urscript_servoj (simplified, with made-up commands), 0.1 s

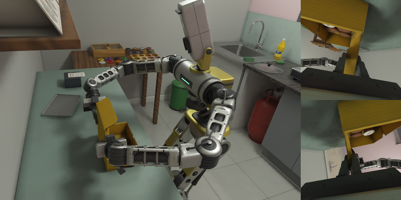R joints 76 32 -81 70 136 -57 107, 542 -18 130, -2 88 -47, -100 -2 0, 8. L joints 76 46 -80 70 142 -67 98, 539 140 132, 1 -88 -47, 100 1 0, 27. Torso joints 348. Base. Camera 672 839 742, -36 -79 -49, -93 37 7
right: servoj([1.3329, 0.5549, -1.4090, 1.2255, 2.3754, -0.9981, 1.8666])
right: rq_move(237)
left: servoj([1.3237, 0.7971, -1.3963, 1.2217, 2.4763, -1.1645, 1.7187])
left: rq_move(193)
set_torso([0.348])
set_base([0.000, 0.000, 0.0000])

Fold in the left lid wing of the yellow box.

right: servoj([1.3327, 0.5541, -1.4106, 1.2262, 2.3737, -0.9977, 1.8673])
right: rq_move(241)
left: servoj([1.3233, 0.8016, -1.3964, 1.2304, 2.4745, -1.1551, 1.7254])
left: rq_move(240)
set_base([0.000, 0.000, -0.0003])
